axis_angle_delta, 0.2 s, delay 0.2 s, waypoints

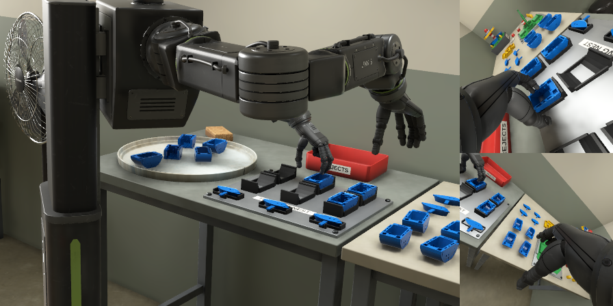R 450 -312 251, 0 0 -100, 91 42 0, 81, tips 13 -10 103, 18 89 104, 3 90 105, -11 90 102, -24 88 86. L 525 154 63, -1 0 -100, -60 80 1, 58, tips 12 -4 105, 20 -74 106, 6 -75 105, -8 -33 55, -18 -32 50. Base. Camera -223 -1319 553, 32 91 -27, 95 -32 4

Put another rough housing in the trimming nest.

right position: -0.1 0.1 0.1; rotation: -0.81 -0.57 -0.10 0.1; thumb: 0.0 0.0 0.0
left position: -7.2 9.8 0.0; rotation: -0.03 -0.01 1.00 13.4; gripper: 5.8; thumb: 0.0 0.0 0.0; index: 0.0 0.0 0.0; middle: 0.0 0.0 0.0; ring: 0.0 0.0 0.0; little: 0.0 0.0 0.0
base: 0.0 0.0 0.0
